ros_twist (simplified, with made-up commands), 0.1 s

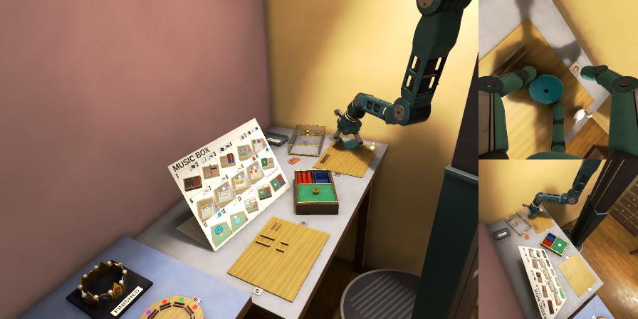R 461 -156 30, 16 -44 -88, -72 -66 20, 73, tips 0 -44 153, 39 23 153, -39 23 152. Base. Camera -433 956 734, 76 -44 -48, -54 -83 -10

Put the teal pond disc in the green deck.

twist: {linear: {x: 0.000, y: 0.000, z: -0.010}, angular: {x: 0.00, y: 0.00, z: 0.00}}
gripper: {position: 0.073}
thumb: {thumb_x: 0.000, thumb_y: 0.000, thumb_z: 0.000}
index: {index_x: 0.000, index_y: 0.000, index_z: 0.000}
middle: {middle_x: 0.000, middle_y: 0.000, middle_z: 0.000}
cmd_vel: {linear: {x: 0.000, y: 0.000}, angular: {z: 0.00}}
